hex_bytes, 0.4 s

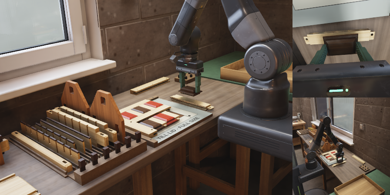R 159 485 1403, 1 100 0, -69 0 72, 71. Base. Camera 1359, -2 35 94, 100 6 0

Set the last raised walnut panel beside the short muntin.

C6963480E7FB8137E4728800800800
